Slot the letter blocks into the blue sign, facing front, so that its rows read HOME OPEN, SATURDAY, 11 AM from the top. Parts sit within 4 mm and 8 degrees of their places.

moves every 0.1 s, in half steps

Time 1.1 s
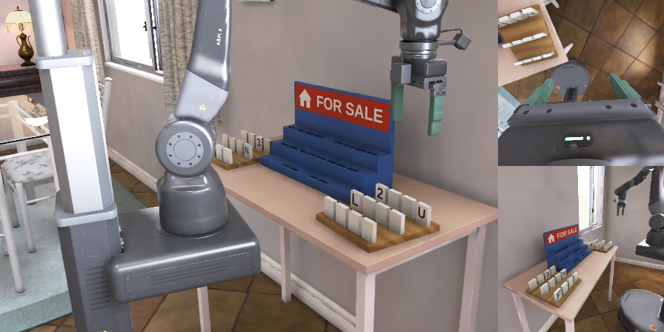C519 R578573493500600500530500405110e495475507

R498498501
B502504500
B507514500
B513527500
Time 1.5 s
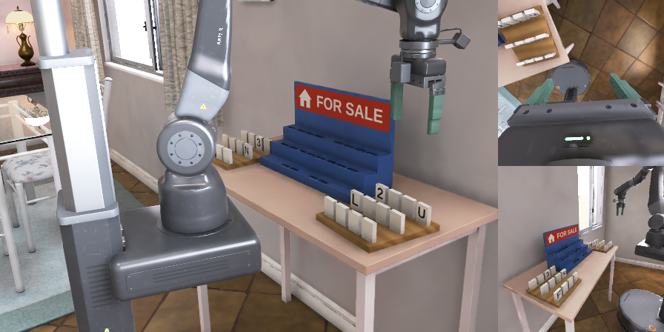C519 R578573494500600500530500405110e496475510

B518539501
B522547501
B524551501
B524551501
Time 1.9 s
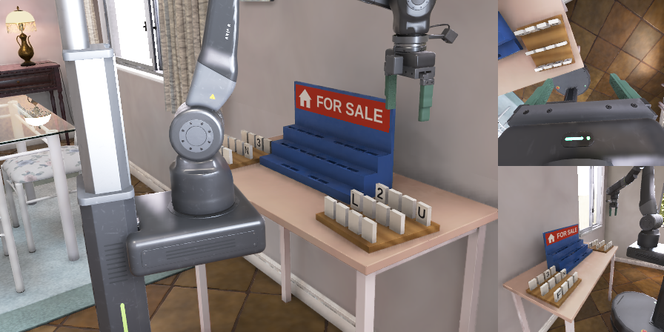C519 R581573521500600500531500405110e498475531

R499500498 B522547501
B518539500
B513528500
B507514500
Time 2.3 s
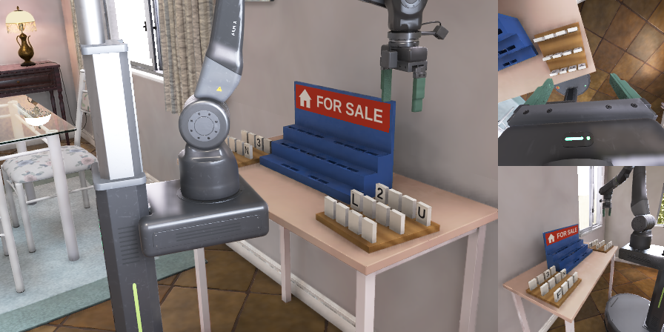C519 R583573538500600500531500405110e501475551

hold
hold
hold
hold
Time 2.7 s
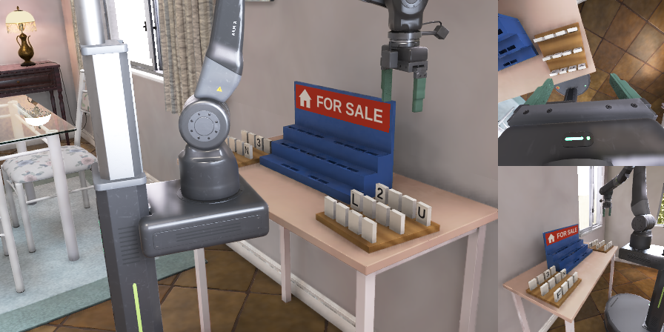C519 R583573537500600500531500405110e501475551

hold
hold
hold
R510514508500516500460
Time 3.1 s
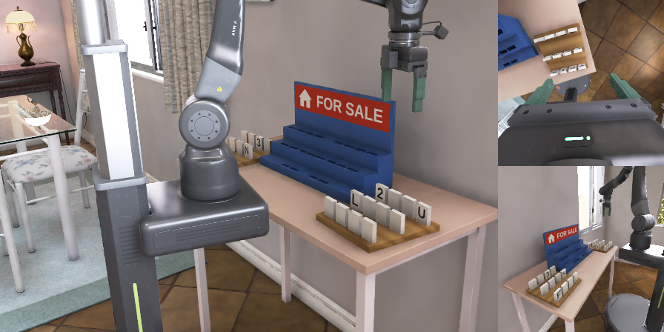C519 R584573538500600500531500405110e501475551

R524530516500536500460
R537546522500552500460
R545556526500562500500
R551564532500572500460
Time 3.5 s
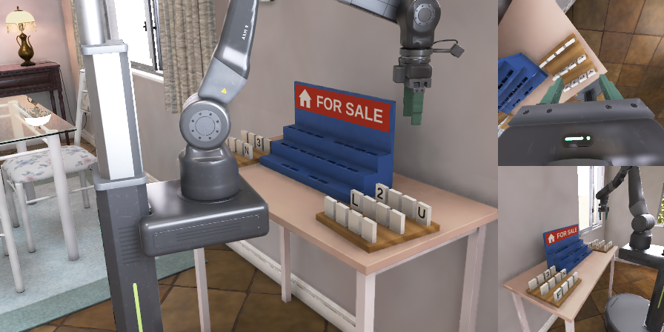C519 R593585543499600500487500401070e512478553

R557570535499580498464
R560574536499584498500
R561576537501586497500
R561576537501586497500
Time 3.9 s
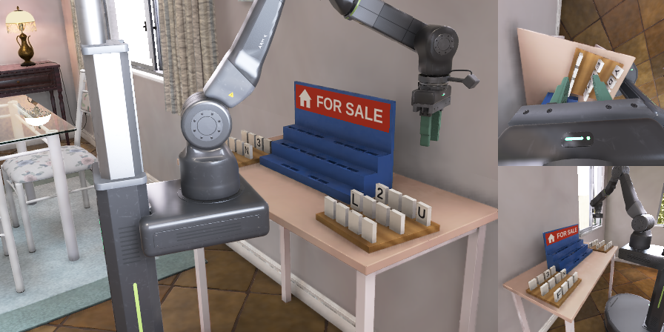C519 R607602551500600500430499429035e530488558

R558572537500584500500
R553566533500578500500
R547560530501570497500
R539548525501558497500
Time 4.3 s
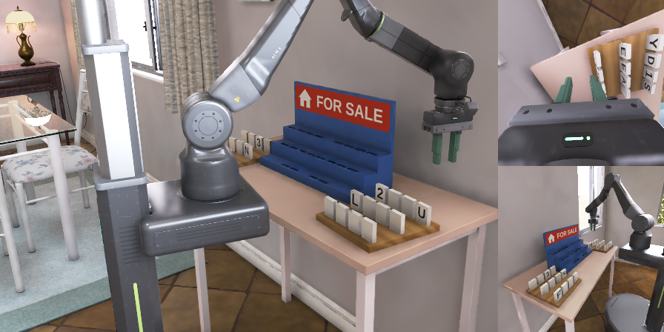C519 R619616558499600500403499478034e545500562

R531538519501546497500
R518522510500528500500
R506508506500512500500
hold
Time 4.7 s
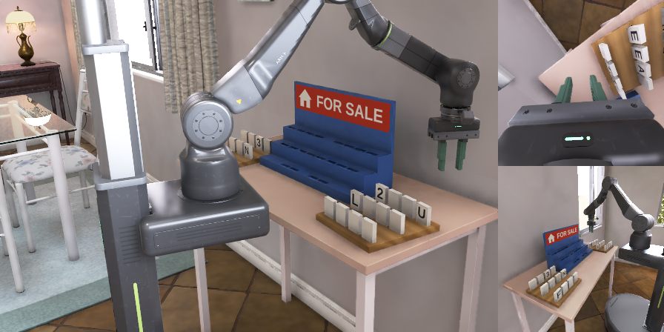C519 R623621560499600500400499496034e550505564

hold
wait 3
R497498499
R496498498
hold
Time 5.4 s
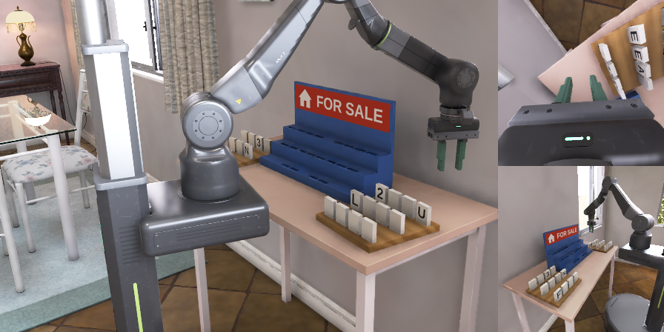C519 R622621560500600500400500496034e550505564

hold
R498498501
hold
R485506502500494500500
R460520504500482500500
R437532509500470500500
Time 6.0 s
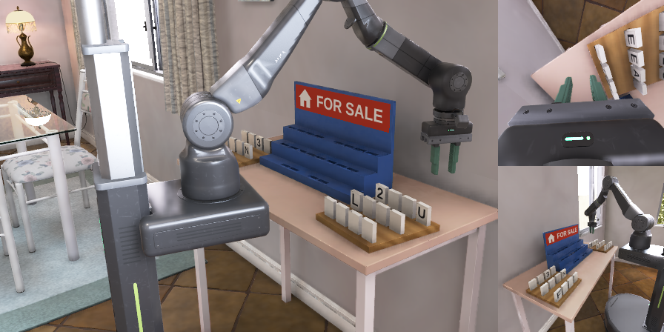C519 R617624560499600500401499486034e548504564

R425540512500462500500
R424540510500462500500
R427538508500464500500
R445528506500472500500
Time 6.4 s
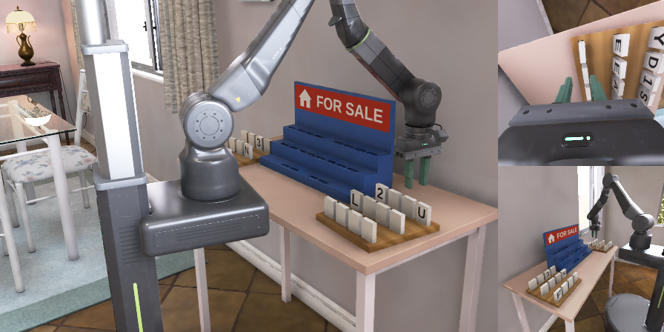C519 R601633563500600500409500459034e545501567

R470516505500484500500
R488506503
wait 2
R499498498
hold
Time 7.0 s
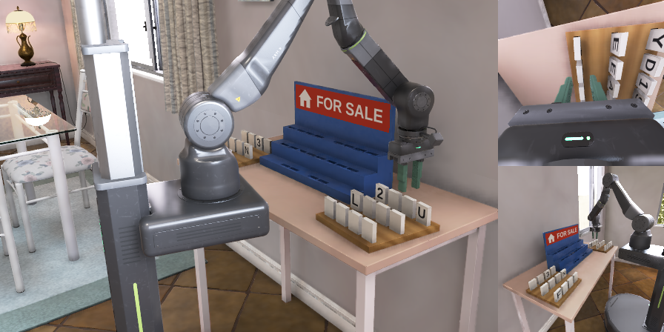C519 R599634563500600500411499455034e545500568

hold
R500516500
R500536500
R500542500
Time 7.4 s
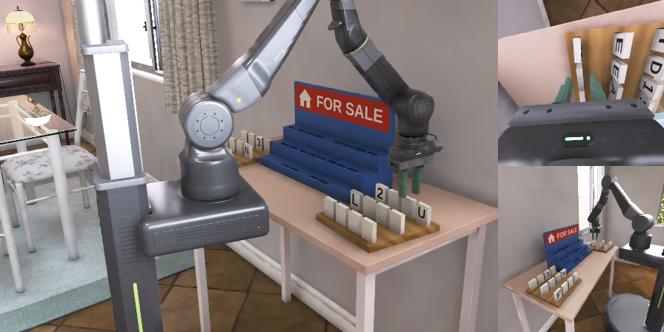C519 R599640563499600500411499455034e547503568

R498538501500500500466
R497526499
R497514499
hold
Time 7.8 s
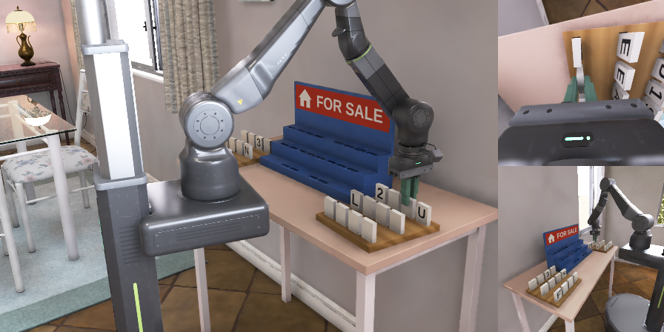C519 R599644563500600500411499455011e551507569

hold
hold
R497484499
R497464499
R498448501
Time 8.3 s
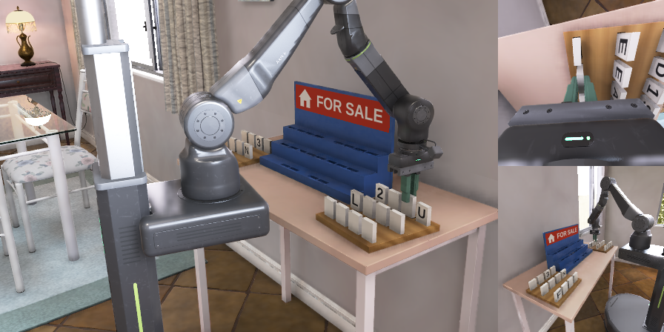C519 R599641563500600500411499455011e549505569

R497442499500498500500
R494434499499486498500
R491430501496472498500
R481436514494456499500
